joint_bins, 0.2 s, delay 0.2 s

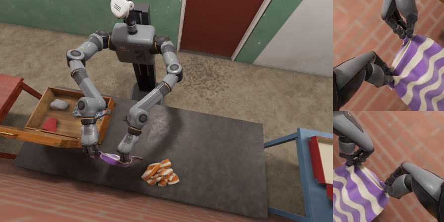R joints 106 38 -92 60 60 -37 50, 843 -40 1229, 54 -2 -84, 81 28 52, 0, tips 18 41 123, 24 55 126, 6 53 125, -13 48 121. L joints 96 44 -81 63 60 -32 37, 855 95 1190, 55 -3 -84, -77 37 -52, 0, tips 15 -39 124, 24 -52 125, 6 -55 126, -13 -47 121. Torso joints 618. Base. Camera 930 286 1999, -39 -1 -92, -9 100 3

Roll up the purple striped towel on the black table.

127 138 124 150 119 124 142 0 128 128 128 128 128 128 128 128 128 128 128 128 122 138 129 149 117 121 142 0 128 128 128 128 128 128 128 128 128 128 128 128 128 128 128 128
